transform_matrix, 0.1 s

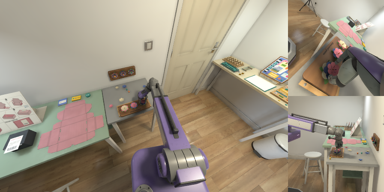R 590 89 52, 0 0 -100, -24 97 0, 20, tips 15 17 122, 15 69 123, 6 35 84, -8 31 76, -18 32 69. Base. Camera 32 159 816, 63 -10 -77, -15 -99 0
matrix: -0.972 -0.237 -0.002 0.590 -0.237 0.972 0.001 0.089 0.001 0.002 -1.000 0.052; gripper: 0.020; thumb: 0.015 0.017 0.122; index: 0.015 0.069 0.123; middle: 0.006 0.035 0.084; ring: -0.008 0.031 0.076; little: -0.018 0.032 0.069
base: 0.000 0.000 0.000

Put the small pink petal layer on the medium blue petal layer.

matrix: -0.972 -0.237 -0.001 0.591 -0.237 0.972 0.001 0.090 0.001 0.001 -1.000 0.049; gripper: 0.017; thumb: 0.015 0.019 0.122; index: 0.015 0.068 0.123; ring: -0.008 0.031 0.075; little: -0.017 0.032 0.069
